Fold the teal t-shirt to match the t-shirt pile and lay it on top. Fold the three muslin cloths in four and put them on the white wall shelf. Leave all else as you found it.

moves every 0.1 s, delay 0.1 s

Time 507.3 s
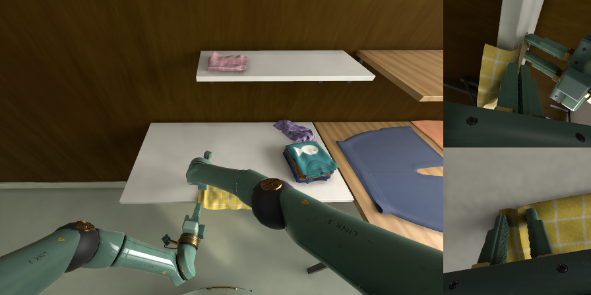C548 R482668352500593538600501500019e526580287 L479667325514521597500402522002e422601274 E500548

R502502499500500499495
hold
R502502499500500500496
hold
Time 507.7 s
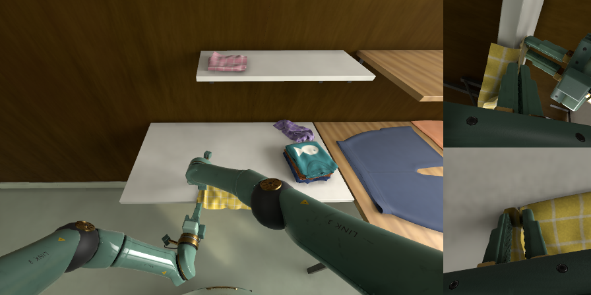C548 R482668352500593538600500500012e526580287 L479667325514521597500402522002e422601274 E500548

R502503500500500500496
hold
R502502499500500499496
hold
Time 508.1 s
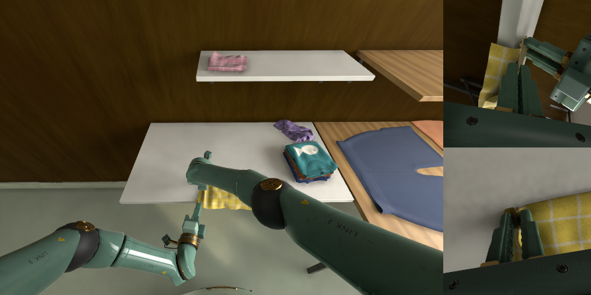C548 R482668352500593538600500500004e526580288 L479667325514521597500402522002e423601274 E500548

hold
hold
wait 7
R502503500
hold
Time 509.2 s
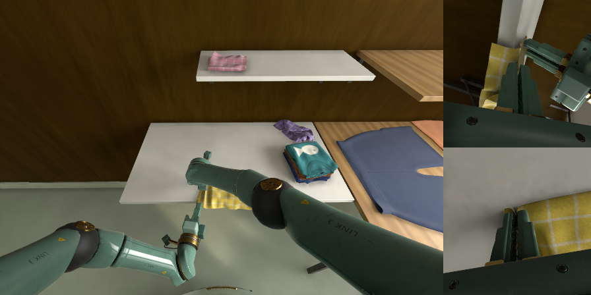C548 R482668352500593538600500500004e525580287 L479667325514521597500402522002e422601274 E500548

R502502499
hold
hold
hold
